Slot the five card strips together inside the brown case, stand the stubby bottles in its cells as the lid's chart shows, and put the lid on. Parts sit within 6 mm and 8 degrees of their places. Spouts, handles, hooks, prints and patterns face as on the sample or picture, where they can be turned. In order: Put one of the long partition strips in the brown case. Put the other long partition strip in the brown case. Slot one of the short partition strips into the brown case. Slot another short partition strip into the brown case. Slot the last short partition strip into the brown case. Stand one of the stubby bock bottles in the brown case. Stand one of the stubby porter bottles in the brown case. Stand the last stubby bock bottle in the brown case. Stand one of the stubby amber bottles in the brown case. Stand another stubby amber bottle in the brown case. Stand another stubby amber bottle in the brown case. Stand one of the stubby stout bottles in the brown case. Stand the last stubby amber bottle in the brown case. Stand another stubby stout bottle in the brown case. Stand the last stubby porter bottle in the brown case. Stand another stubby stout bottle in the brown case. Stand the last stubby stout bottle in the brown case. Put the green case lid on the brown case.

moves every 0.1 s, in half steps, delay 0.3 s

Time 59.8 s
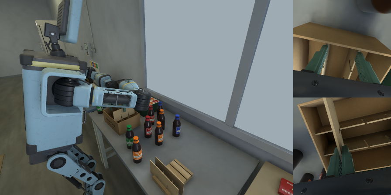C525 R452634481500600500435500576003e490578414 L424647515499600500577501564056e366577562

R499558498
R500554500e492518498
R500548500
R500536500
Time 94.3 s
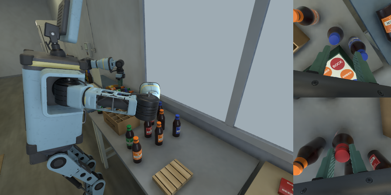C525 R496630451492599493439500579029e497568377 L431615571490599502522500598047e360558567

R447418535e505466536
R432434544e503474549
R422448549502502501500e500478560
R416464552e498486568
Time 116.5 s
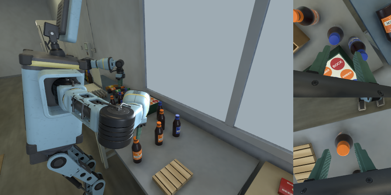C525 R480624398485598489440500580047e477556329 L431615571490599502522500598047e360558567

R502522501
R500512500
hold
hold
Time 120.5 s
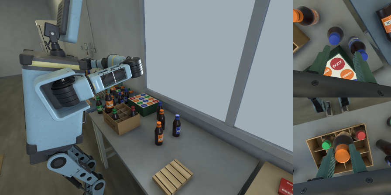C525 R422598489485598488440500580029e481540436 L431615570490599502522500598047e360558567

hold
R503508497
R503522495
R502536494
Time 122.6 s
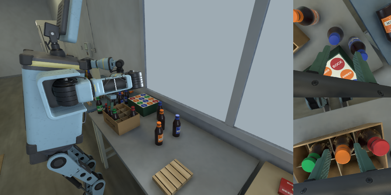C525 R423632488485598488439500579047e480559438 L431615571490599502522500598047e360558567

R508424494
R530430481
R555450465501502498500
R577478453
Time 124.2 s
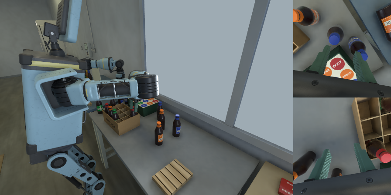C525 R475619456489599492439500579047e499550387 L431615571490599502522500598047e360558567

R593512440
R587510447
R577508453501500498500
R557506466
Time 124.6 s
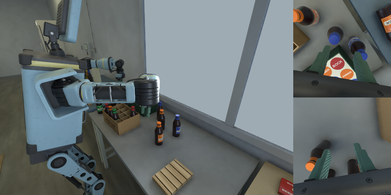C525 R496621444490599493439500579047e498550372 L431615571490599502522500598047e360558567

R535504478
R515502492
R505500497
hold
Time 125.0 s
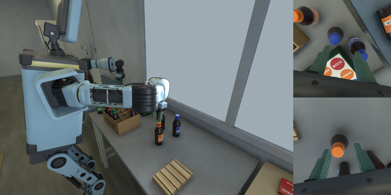C525 R512623434491599494439500579047e496552365 L431615570490599502522500598047e360558567

hold
R500508500
R499516502
R501530502
R501538502
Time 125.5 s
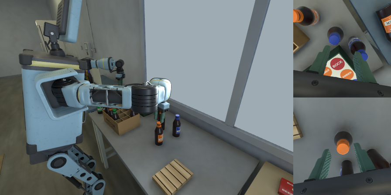C525 R514623432491599493439500579047e496552364 L431615571490599502522500598047e360558567

R500534500e502506507
R500520500
R500508500
hold
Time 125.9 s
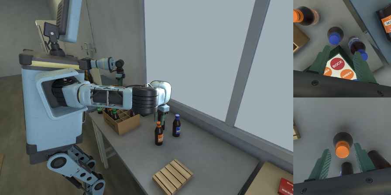C525 R514629433491599493439500580047e497555365 L431615571490599502522500598047e360558567

hold
R500502500501500498460
R500502500501500498460
R500500500500500500460
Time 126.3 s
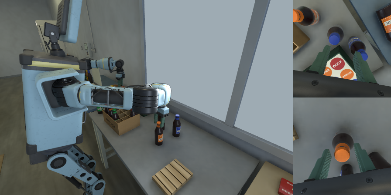C525 R514632433491599493439500580047e497555366 L431615571490599502522500598047e360558567

hold
hold
hold
R500492500
R500480500
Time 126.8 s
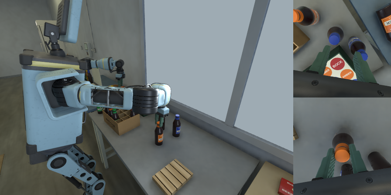C525 R514632433492599494439500580029e497555366 L431615571490599502522500598047e360558567

R497456503
R489430509
R473416522
R453418535
R433432548e504468524
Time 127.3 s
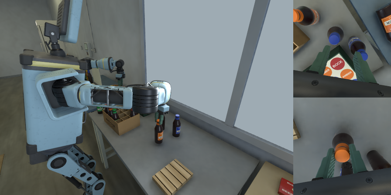C525 R514626433492599493439500579029e497553365 L431615571490599502522500598047e360558567

R423446556e506470539
R420454559e506474547
R417456560e506476553
R417456560e504474561
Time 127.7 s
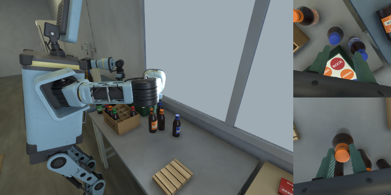C525 R503610441492599493439500579029e497547368 L431615571490599502522500598047e360558567

R418458559502500501500e501476565
R417456560e497472565
R417458560e493470573
R417462560e489472578
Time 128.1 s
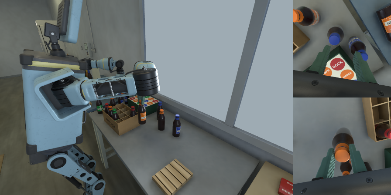C525 R485601454492599493439501579029e498542379 L431615570490599502522500598047e360558567

R418468559e485474579
R426488552e485486572
R445518541e489504557
R467538524e494516538
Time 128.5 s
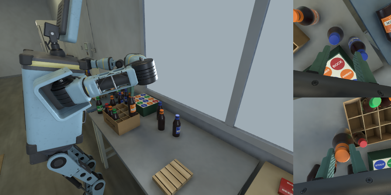C525 R466593466492599493439500579029e497535395 L431615571490599502522500598047e360558567

R485536510e499516518
R497522503e500510506
R500510500
hold
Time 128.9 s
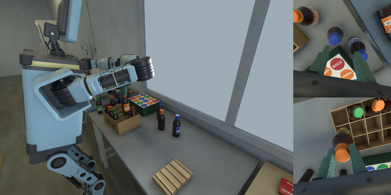C525 R456597474492599494439500579029e494535408 L431615571490599502522500598047e360558567

hold
hold
R500508500
R500522500
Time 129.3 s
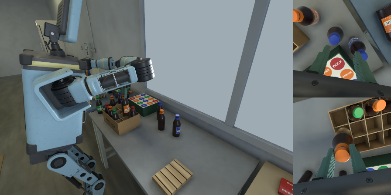C525 R456600474492599494439500579029e494537409 L431615571490599502522500598047e360558567

R501536498
R500542500
R500548500
R500554500
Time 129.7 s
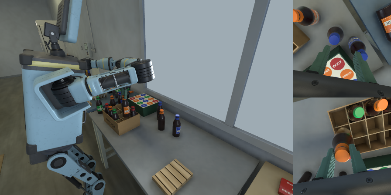C525 R456603474492599494439500579029e494538409 L431615571490599502522500598047e360558567

R498568499e500532508
R498576499e499536510
R501570498e500536508
R501556498e500532506
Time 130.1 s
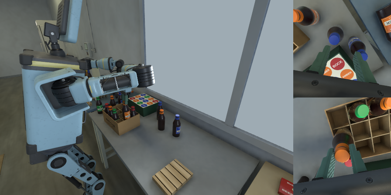C525 R456615474492599494439500579029e495545410 L431615571490599502522500598047e360558567

R500536500e498520506
R500526500500500500518e499512504
R500514500
hold
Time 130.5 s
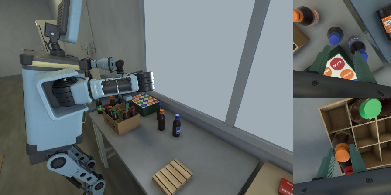C525 R456629474492599494439500580029e495552412 L431615571490599502522500598047e360558567

hold
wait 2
R500486500
R500470500
R502444501
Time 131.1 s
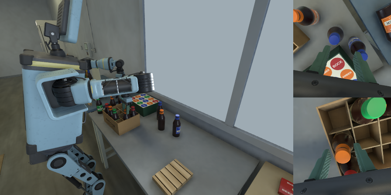C525 R456632474492599494439500580047e495554412 L431615571490599502522500598047e360558567

R506426500
R529424500
R554438498
R580470497
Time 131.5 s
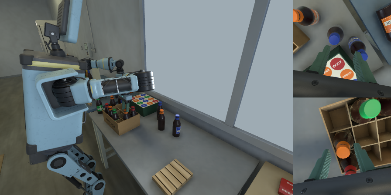C525 R456626474492599494439500580047e495551411 L431615571490599502522500598047e360558567

R599500496e507498467
R607518494
R609520494
R607524494498500499500
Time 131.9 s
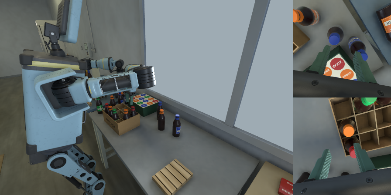C525 R467613474492599494439500579047e496545405 L431615571490599502522500598047e360558567

R607520496
R605520495
R605520495e499512510
R599520496
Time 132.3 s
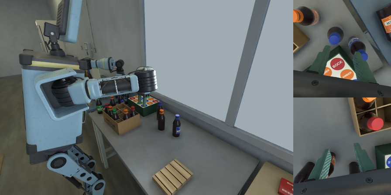C525 R490617473491599494439500579047e498548400 L431615570490599502522500598047e360558567

R588516497
R563512498
R538508498
R516504500
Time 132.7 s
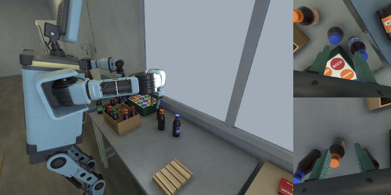C525 R512621472491599494439500580047e497552402 L431615570490599502522500598047e360558567

hold
hold
hold
R500506500
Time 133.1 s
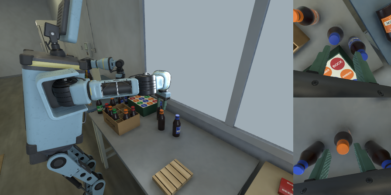C525 R522623472491599494439500579047e497554405 L431615571490599502522500598047e360558567

R500516500
R500530500
R502536501
R500532500
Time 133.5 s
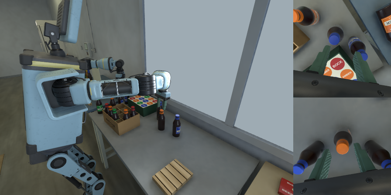C525 R522624472492599494439500579047e497554405 L431615571490599502522500598047e360558567

R500522500
hold
R500502500
R500500500500500500460
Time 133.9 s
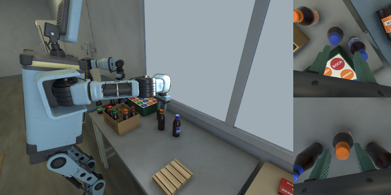C525 R522630472492599494439500579047e496558406 L431615571490599502522500598047e360558567

R500500500500500500460
R500500500500500500462
hold
R500498500
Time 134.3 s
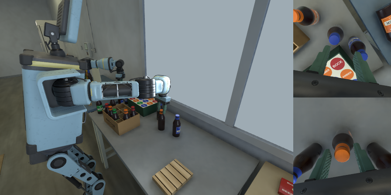C525 R522632472492599494439500580038e496559407 L431615571490599502522500598047e360558567

R500488500
R499470502e500478500
R495442505e501464496
R486418507e502456492
R470412513e502454492
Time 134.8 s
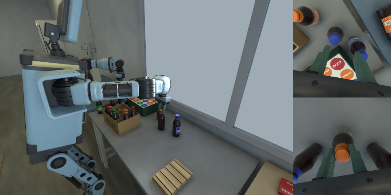C525 R522631472492599494439500579028e496559406 L431615571490599502522500598047e360558567

R453410520e499452496
R435420526e498458501
R425428532e494460509
R419438532e492466514
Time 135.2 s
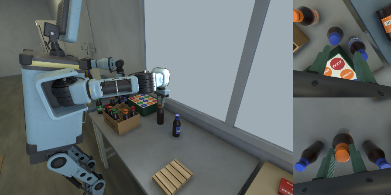C525 R519616473492599494439500579028e497550405 L431615571490599502522500598047e360558567

R416436535e490464520
R416440533e487466524
R416442533e486468529
R416440535e481464532
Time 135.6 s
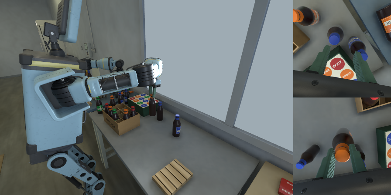C525 R503601479492599494439500579028e495541407 L431615571490599502522500598047e360558567

R412450534e479470538
R408454539e476474543
R407474539e473478545
R412506534
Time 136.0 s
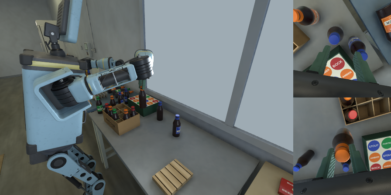C525 R485589486492599493439500579028e492534413 L431615570490599502522500598047e360558567

R426536530
R449562519
R472570511
R491558504
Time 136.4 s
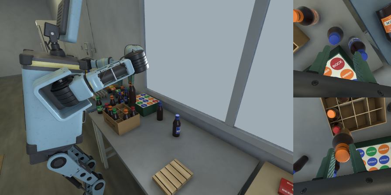C525 R465584494492599493439500579028e487530422 L431615571490599502522500598047e360558567

R498536499
R500514500
hold
R500498500
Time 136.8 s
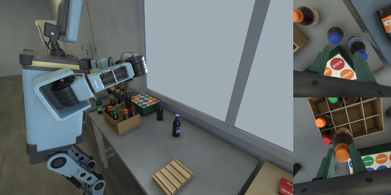C525 R458597497492599493439500579028e486537427 L431615571490599502522500598047e360558567

hold
R500500500
R498510499
R498522499e499504502
R498532499
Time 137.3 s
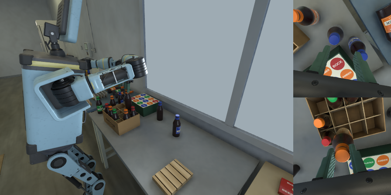C525 R458600497492599493439500579028e486538427 L431615571490599502522500598047e360558567

R498540501
R498550501
R500554500
R500566500
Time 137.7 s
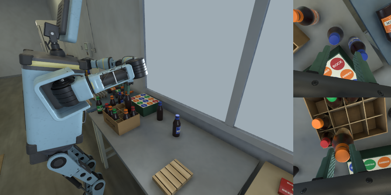C525 R458604497492599493439500579028e486540428 L431615571490599502522500598047e360558567

R500576500e500538506
R501570498e498532506
R501552498e497526503
R500534500e497518503
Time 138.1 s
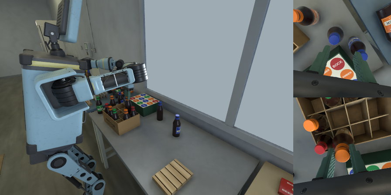C525 R457617497492599493439500579028e486547429 L431615571490599502522500598047e360558567

R500528500500500500519
R498514499
hold
hold
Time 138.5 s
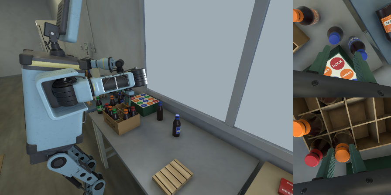C525 R458630497492599493439500579028e486553430 L431615571490599502522500598047e360558567

hold
hold
R500488500 L499504498500496500500
R502472501 L497508495500490500500
R504446499500498500500 L494514492500482500500
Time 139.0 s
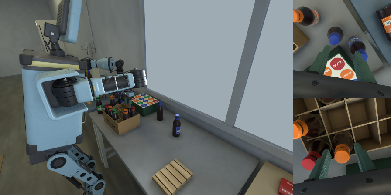C525 R457631497492599493439500580047e486554431 L431615571490599502522500598047e360558567

R511428499500494500500 L492518492500474500500
R536428497500488500500 L492522490500468500500
R562444492500484500500e511468476 L493522488498464499500
R586470490500480500500 L493524488498466499500
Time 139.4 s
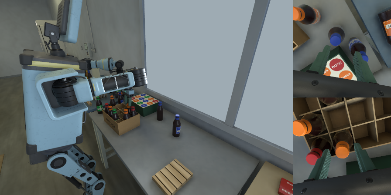C525 R458625497492599493439500579047e486551430 L430617570490599502515500599047e359559567

R603494488498478499500 L492520490500470500500
R607508488498478499500 L494518492500478500500
R609506488500476500500 L497510495500488500500
R607504488500476500500 L499504498500494500500
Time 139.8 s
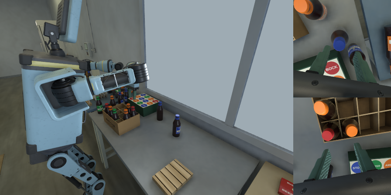C525 R470613496493599493430500571047e489545425 L428622567490599499490500599047e358562567

R607506488500478500500
R598506489499480498500e496506507
R586504490499482498500e494504513
R562500494501488498500
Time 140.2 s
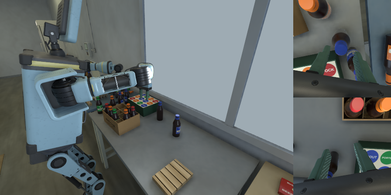C525 R493614493493599492419499558047e490549422 L428624566490599498478500598047e357563567

R538502496500494500500
R517502498
hold
hold
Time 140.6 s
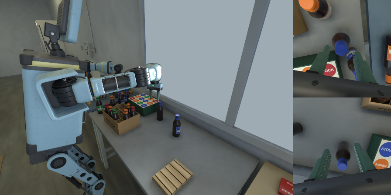C525 R512615491495599491412500548047e490550424 L427624566490599498478500598047e357563567

L498508499
L498518499
L498532499
L501538498
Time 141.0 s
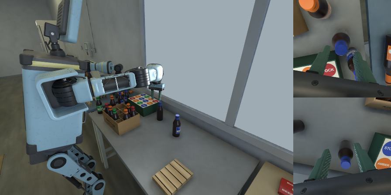C525 R514616491495599491412500547047e489551425 L427624566490599498478500598047e357563567

L501534498
L500522500
L500512500
hold
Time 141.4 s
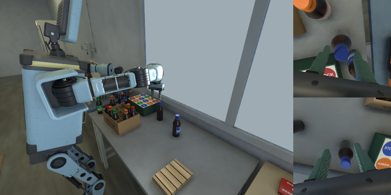C525 R514616491495599491412500547047e489551425 L427631566490599498478500598047e357566567

hold
L500500500500500500460
L500500500500500500460
L500500500500500500460
hold
